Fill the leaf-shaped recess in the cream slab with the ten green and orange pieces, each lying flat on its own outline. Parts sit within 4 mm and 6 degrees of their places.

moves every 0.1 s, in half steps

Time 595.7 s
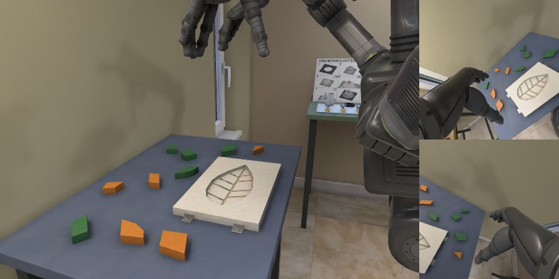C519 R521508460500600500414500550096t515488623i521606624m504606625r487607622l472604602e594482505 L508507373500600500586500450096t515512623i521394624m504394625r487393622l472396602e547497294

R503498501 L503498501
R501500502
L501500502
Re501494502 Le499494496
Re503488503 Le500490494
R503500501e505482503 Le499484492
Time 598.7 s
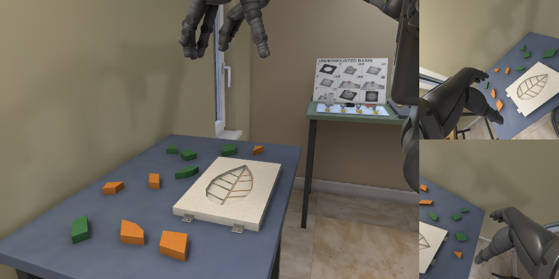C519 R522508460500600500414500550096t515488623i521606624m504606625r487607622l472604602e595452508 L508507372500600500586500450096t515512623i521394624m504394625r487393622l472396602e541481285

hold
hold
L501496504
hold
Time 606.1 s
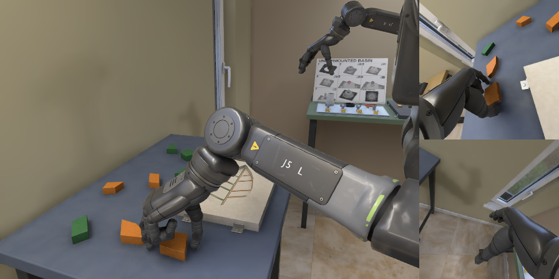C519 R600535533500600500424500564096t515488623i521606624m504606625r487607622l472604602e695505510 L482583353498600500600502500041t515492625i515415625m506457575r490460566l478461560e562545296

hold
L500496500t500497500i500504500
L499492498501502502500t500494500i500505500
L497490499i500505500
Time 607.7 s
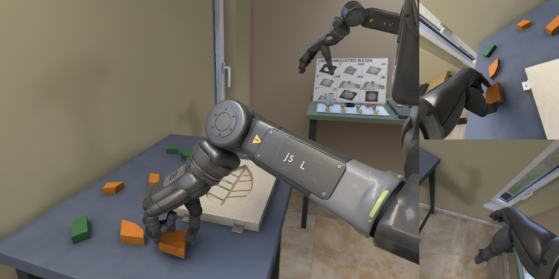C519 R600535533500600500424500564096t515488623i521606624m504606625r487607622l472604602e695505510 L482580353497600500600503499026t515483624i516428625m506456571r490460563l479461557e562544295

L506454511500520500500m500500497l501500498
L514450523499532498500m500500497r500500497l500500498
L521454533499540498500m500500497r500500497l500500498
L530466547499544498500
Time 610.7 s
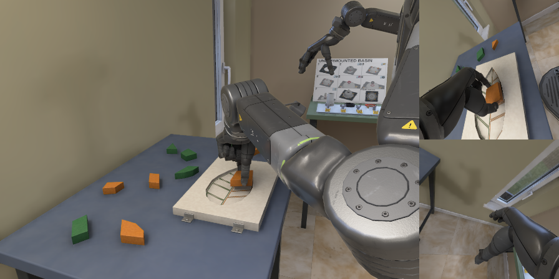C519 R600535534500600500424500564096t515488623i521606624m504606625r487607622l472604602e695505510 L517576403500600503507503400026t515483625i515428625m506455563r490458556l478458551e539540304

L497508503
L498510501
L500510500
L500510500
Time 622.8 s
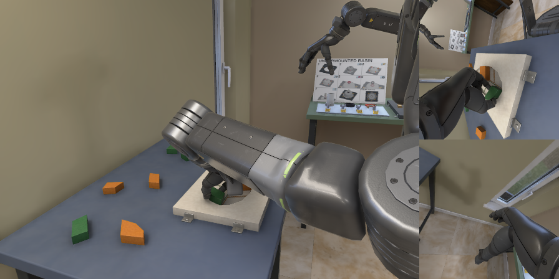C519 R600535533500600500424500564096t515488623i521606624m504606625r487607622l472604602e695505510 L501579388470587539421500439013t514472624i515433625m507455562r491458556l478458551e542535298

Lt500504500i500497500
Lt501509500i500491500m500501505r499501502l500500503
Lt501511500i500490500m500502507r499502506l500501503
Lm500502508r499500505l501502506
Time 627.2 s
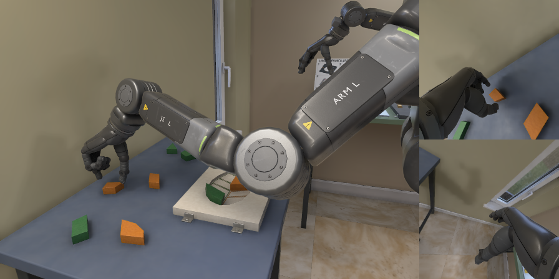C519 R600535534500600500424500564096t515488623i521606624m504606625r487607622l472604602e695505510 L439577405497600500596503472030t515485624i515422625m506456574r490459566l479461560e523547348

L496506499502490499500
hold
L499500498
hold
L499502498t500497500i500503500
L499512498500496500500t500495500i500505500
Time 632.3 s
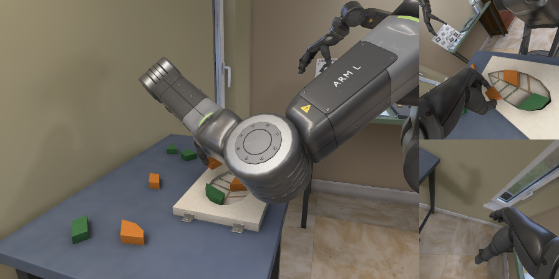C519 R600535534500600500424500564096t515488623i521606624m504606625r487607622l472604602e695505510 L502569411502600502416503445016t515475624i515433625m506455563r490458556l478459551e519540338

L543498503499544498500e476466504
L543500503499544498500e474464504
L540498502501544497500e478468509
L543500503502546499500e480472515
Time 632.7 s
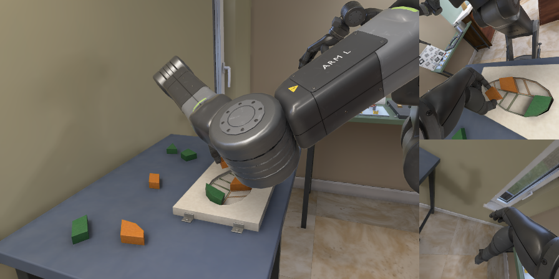C519 R600535534500600500424500564096t515488623i521606624m504606625r487607622l472604602e695505510 L510569412503600501404503471016t515475624i515433625m506455563r490458556l478459551e514534339

L543500503500546500500e480470517
L541502504500544500500e480470521
L537508503499544498500e483476524
L532516502499542498500e485480526
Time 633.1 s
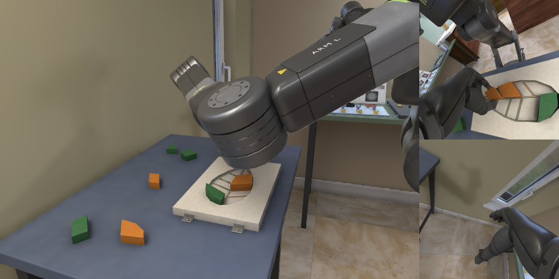C519 R600535534500600500424500564096t515488623i521606624m504606625r487607622l472604602e695505510 L517570413503600500400503500016t515475624i515433625m506455563r490458556l478459551e511529343

L523520501500536500500e489486525
L515516500500528500500e491486518
L506510498500516500500e495492510
hold
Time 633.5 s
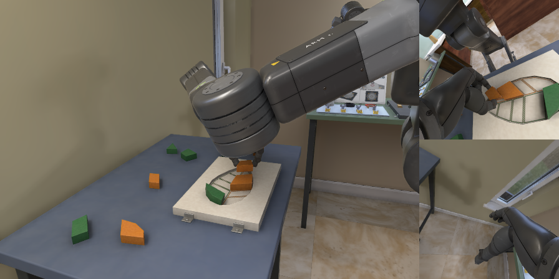C519 R600535534500600500424500564096t515488623i521606624m504606625r487607622l472604602e695505510 L520573413503600499401503516016t515475624i515433625m506455563r490458556l478459551e509526346

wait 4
L499498498
L501498497
hold
hold
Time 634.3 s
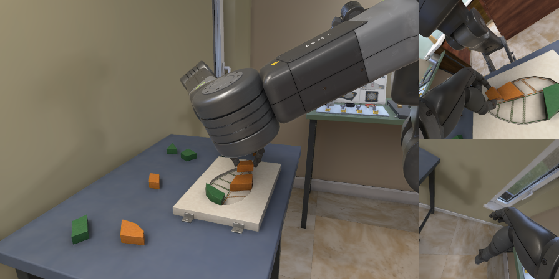C519 R600535534500600500424500564096t515488623i521606624m504606625r487607622l472604602e695505510 L521573413503600499401503516016t515475624i515433625m506455563r490458556l478459551e509526346

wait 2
L497502499501500497500
L496506499
L496508501503502497500
L496508501503502497500
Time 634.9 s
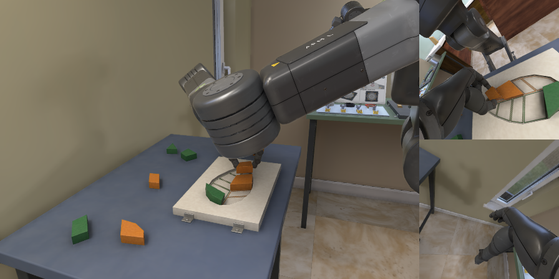C519 R600535534500600500424500564096t515488623i521606624m504606625r487607622l472604602e695505510 L520574413504600500401504517016t515475624i515433625m506455563r490458556l478459551e509527347

L498510501t499490498i502511497r500499499l500499499
L497510499
L499512498
L499512498
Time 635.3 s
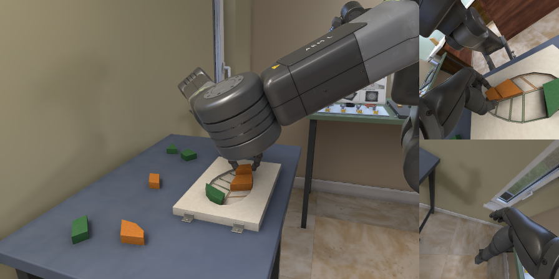C519 R600535534500600500424500564096t515488623i521606624m504606625r487607622l472604602e695505510 L520576413505600501402505517016t513475624i515434625m506455563r490457556l478458551e510528347

L499512498
L499510498t502489498
L499510496
L501510496
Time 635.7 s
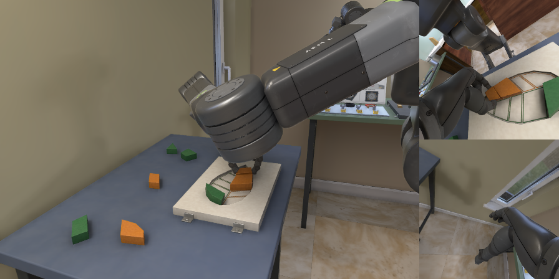C519 R600535534500600500424500564096t515488623i521606624m504606625r487607622l472604602e695505510 L520579413505600501402505517016t514475624i515434625m506455563r490457556l478458550e510529347

hold
hold
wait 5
L499502496t502492499i501507499
Lt500498500i500502500
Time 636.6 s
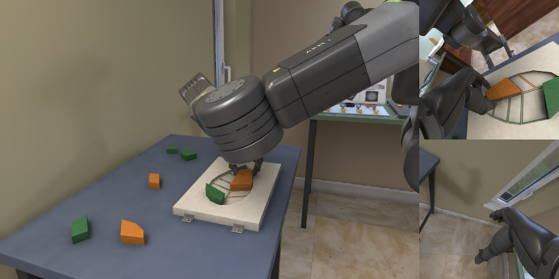C519 R600535534500600500424500564096t515488623i521606624m504606625r487607622l472604602e695505510 L520579413505600501402505517016t514476624i515434625m506455563r490457556l478458550e510529347

Lt500501500i500499500
Li500498500
L499502498t500501500i500497500
Lt500502500i500497500
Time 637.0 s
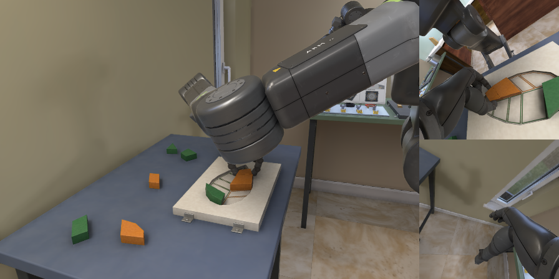C519 R600535534500600500424500564096t515488623i521606624m504606625r487607622l472604602e695505510 L520579413505600501402505517019t514478625i515433625m506455563r490457556l478458550e510529347

Lt500505499i500493500m500501502r500501502l500501501
Li500491500m500501506r500502504l500501503
Lt501502500i500491501r500502507l501502506
Li500493501m500500506l501501504
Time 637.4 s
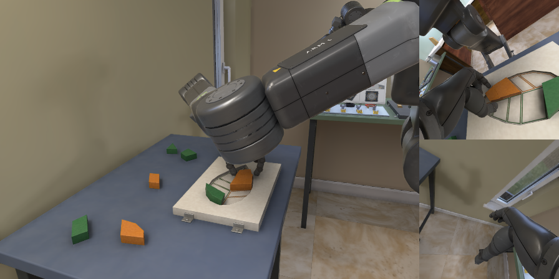C519 R600535534500600500424500564096t515488623i521606624m504606625r487607622l472604602e695505510 L520579413505600501402505517026t514482624i515426625m506456567r490459559l478459553e510529347

L499496498m500500506
L499486498t501499500m500500505r500500502l500500502
L499474498i500497500r500500502
L502466506500504500500i500502500r500500502
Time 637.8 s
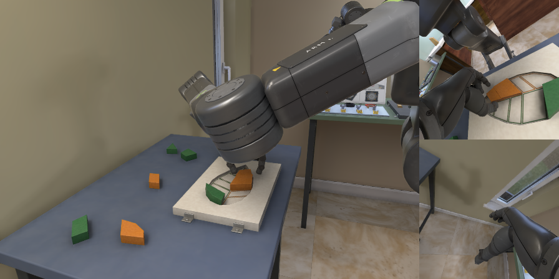C519 R600535534500600500424500564096t515488623i521606624m504606625r487607622l472604602e695505510 L520577413505600501402505517027t515481624i515422626m506456573r490459563l478460557e510528346

L505468517500508500500i500503500m500500501r500500502l500500502e486474523
L511478541500514500500i500504500e484472549
L517490560498516501500e489480571
L524498581498518501500r500500501
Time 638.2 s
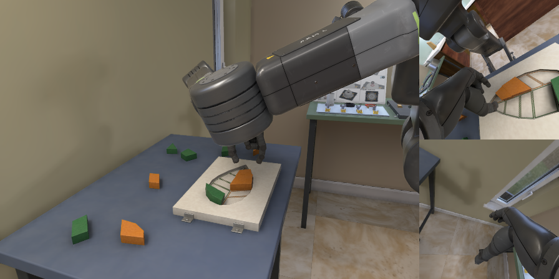C519 R600535534500600500424500564096t515488623i521606624m504606625r487607622l472604602e695505510 L522573419505600500403505525025t515481624i515425626m506457574r490459565l478460559e508524354

L528500594500518500500l501501501e503488608
L530498600500518500500e507478615
L530498602501518502500e516478617
L530500600501518502500e527478617
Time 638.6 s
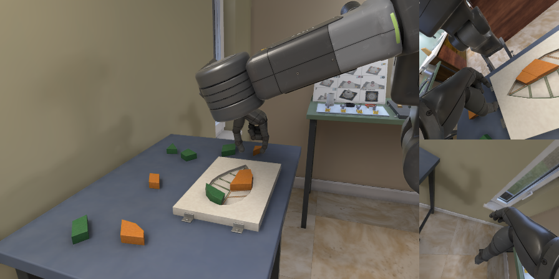C519 R600535534500600500424500564096t515488623i521606624m504606625r487607622l472604602e695505510 L528573437505600498407505536025t515481624i515425626m506457574r490459566l479461560e509521375

L529504598501518502500e535474617
L526510588500518500500e543476608
L524518574500516500500e548486592
L517518553500514500500e542488573
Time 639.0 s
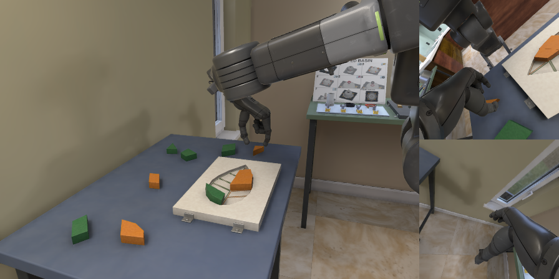C519 R600535534500600500424500564096t515488623i521606624m504606625r487607622l472604602e695505510 L533575455504600497411505546025t515481624i515425626m506457574r490459566l479461560e517518396

L511514534503510501500e529486552
L505508517503506501500e515488529
hold
hold
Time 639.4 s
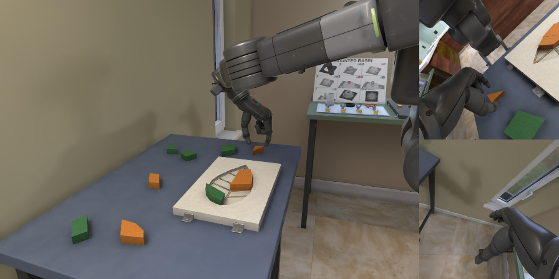C519 R600535534500600500424500564096t515488623i521606624m504606625r487607622l472604602e695505510 L534577460504600498414504550025t515481624i515425626m506457574r490459566l479461560e521516402

hold
hold
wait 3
L499496498
hold
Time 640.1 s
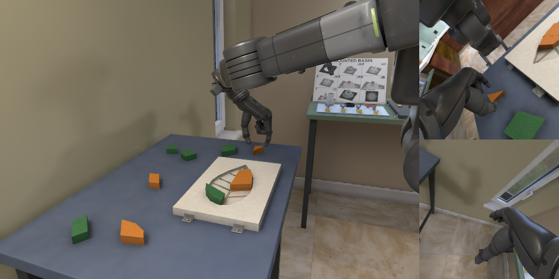C519 R600535534500600500424500564096t515488623i521606624m504606625r487607622l472604602e695505510 L534577460503600498414504550025t515481624i515425626m506457574r490459566l479461560e520516402

hold
hold
L499506498t500497500i500504500
L499514498t500496500i500506500
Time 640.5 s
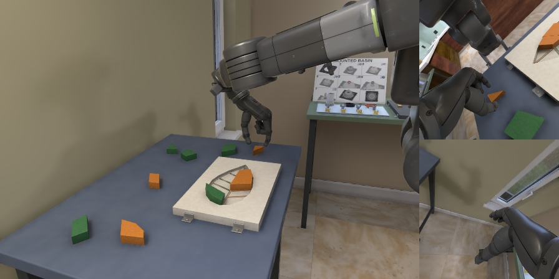C519 R600535534500600500424500564096t515488623i521606624m504606625r487607622l472604602e695505510 L534578460503600498414504550023t515480624i515427626m506457574r490459566l479461560e520516402

L499518498t500496500i500506500
L499516498t500496500i500506500
L500514500t500496500i500506500
L499512498i500506500
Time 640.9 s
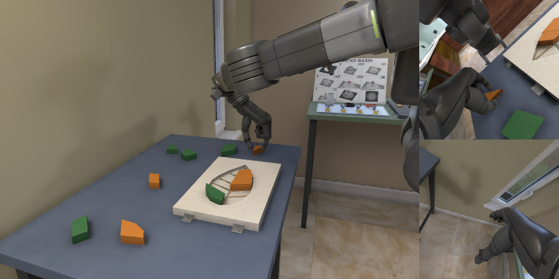C519 R600535534500600500424500564096t515488623i521606624m504606625r487607622l472604602e695505510 L534581460504600498414504550015t515475624i515434626m506457574r490459566l479461560e522517403

L499506498t500496500i500506500
Lt499496500i500507500
Lt499496500i500507500
Lt500496500i501507500
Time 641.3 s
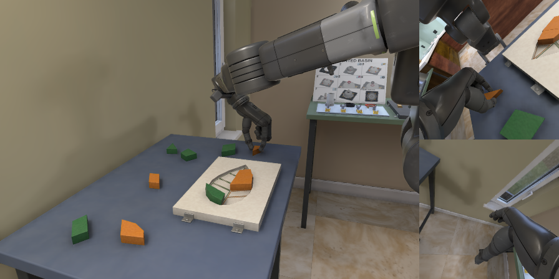C519 R600535534500600500424500564096t515488623i521606624m504606625r487607622l472604602e695505510 L534582460503600498414504550007t515471624i516441626m506457574r490459566l479461560e522518403

Lt500496500
Lt501496499i501506498r500500499l500500499
Lt501494498i501507497m500500497r500500497l500500497
L499498498t501491498i501508497l501500497
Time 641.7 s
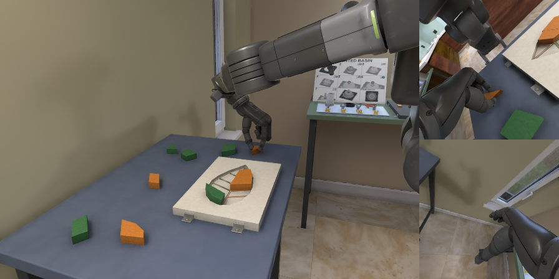C519 R600535534500600500424500564096t515488623i521606624m504606625r487607622l472604602e695505510 L534582460503600498414504550006t515471624i516443626m506456573r490459564l479461558e522518403

L499490498i501509498m500500497r500500497
L499480498m500500497r500500497l501499498
L499462496502490499500m500500497l500500498
L498452494502480499500i502510497m500500497r500500497l500500498
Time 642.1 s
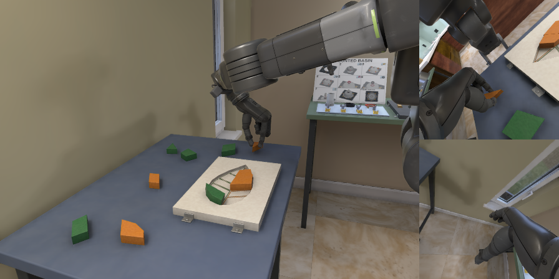C519 R600535534500600500424500564096t515488623i521606624m504606625r487607622l472604602e695505510 L534577460503600499412504547006t515470625i516443627m506456569r490460561l479461555e521517402

L497450490500468500500m500500497l500500498
L496456489500460500500t501490498m500500497r500499498e466486454
L495466485500454500500r500499498l500499498e464492446
L494476481499454498500m500499498e467496441
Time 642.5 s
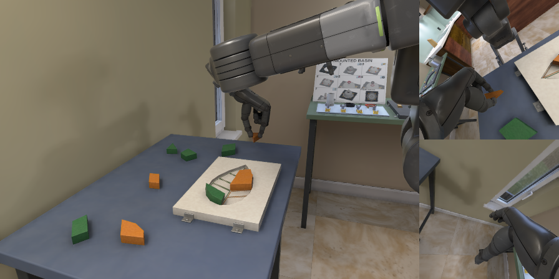C519 R600535534500600500423500564096t515488623i521606624m504606625r487607622l472604602e695505510 L533570458503600499403503523006t515471625i516444627m506456566r490459559l479460553e514514393

L495488478499454498500i501510496m500499498r500499498l500499499
L493494479500454500500t501489497l500499499
L494498481502454499500
L493500479502454499500m500500499r500499499
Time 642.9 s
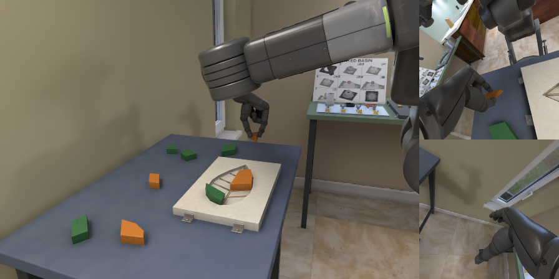C519 R600535534500600500424500564096t515488623i521606624m504606625r487607622l472604602e695505510 L532569455504600500400504497006t515470625i516444626m506455564r490458557l478459552e509515382

L493500479502456499500i502511497
L493498479500456500500m500500499l500499499
L494498481500456500500i502512496r499499499e487498441
L494498481500454500500t501489497e487496441
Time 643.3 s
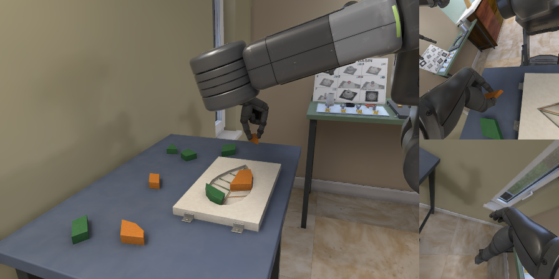C519 R600535534500600500424500564096t515488623i521606624m504606625r487607622l472604602e695505510 L531569451503600502406504465006t515470625i516444626m506455563r490457556l478458551e506517370

L493500479500454500500m500500499e489496440
L493498479502454499500e492498444
L493498479502454499500
L493498479502456499500i502512496
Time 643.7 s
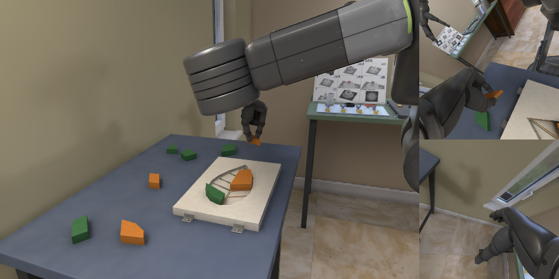C519 R600535534500600500424500564096t515488623i521606624m504606625r487607622l472604602e695505510 L530569448503600503421504439006t515470625i516444626m506455563r489457556l478458551e505516358

L493500479500456500500
L494498481500454500500
L494498481500454500500
L494500481500454500500
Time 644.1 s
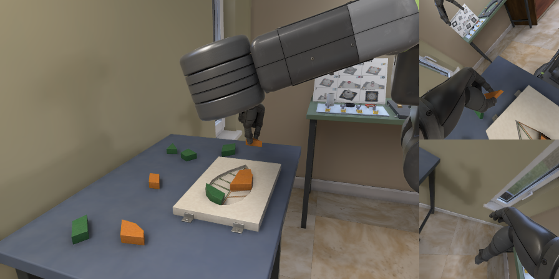C519 R600535534500600500424500564096t515488623i521606624m504606625r487607622l472604602e695505510 L529569445502600503439504421006t515470625i516444626m506455563r489457556l478458551e505515349

L493498479500456500500
L494498481500454500500
L493498479500454500500
L494500481502454499500e504494467
